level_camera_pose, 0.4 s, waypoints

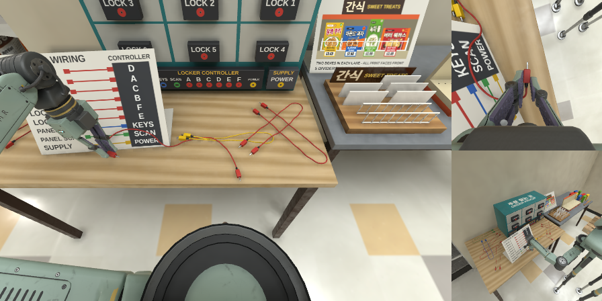R -348 480 361, 20 98 -5, -29 1 -96, 12. Base. Head 0 53. Camera 567, 0 80 60, 100 0 0
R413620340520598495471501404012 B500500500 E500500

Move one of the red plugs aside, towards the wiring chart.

R412632340524597493472500404000
